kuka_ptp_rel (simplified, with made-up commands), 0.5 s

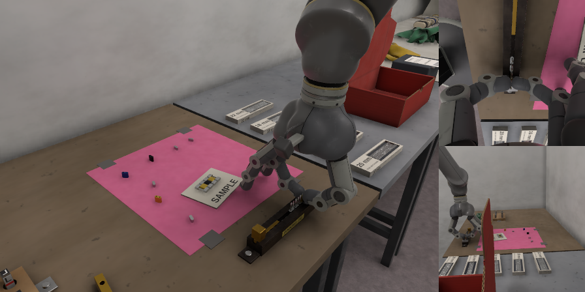R joints -22 21 -4 128 -8 34 18, 464 129 25, 4 -1 -100, 99 -15 4, 0, tips 0 -13 157, 30 94 176, 0 9 159, -30 95 176. Torso joints 687. Base. Camera 316 577 379, 50 -71 -49, -82 -58 0

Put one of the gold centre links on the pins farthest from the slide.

GRIP(8.3)
SET_thumb({thumb_x 0.0, thumb_y -16.7, thumb_z 6.3})
SET_middle({middle_x 0.0, middle_y 23.3, middle_z 11.6})
